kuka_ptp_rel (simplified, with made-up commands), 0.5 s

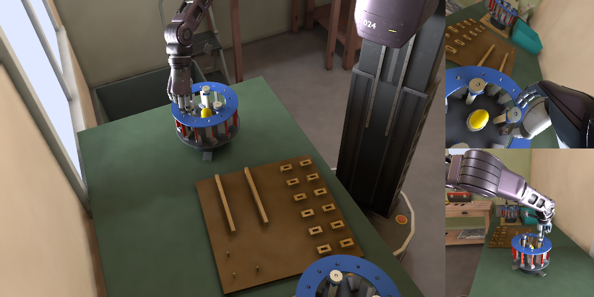R joints 92 74 -115 84 112 -40 -35, 486 -389 1036, -8 -5 -100, 84 54 -9, 39, tips 13 13 105, 20 65 105, 6 65 106, -8 34 55, -18 33 50. Torso joints 816. Base. Camera 1107 347 1853, -48 -48 -73, -63 77 -9

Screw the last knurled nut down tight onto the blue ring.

PTP_REL {A1 -12.61, A2 -10.69, A3 14.77, A4 -25.82, A5 18.44, A6 -30.76, A7 -55.89}
SET_torso({t1 -1.2})
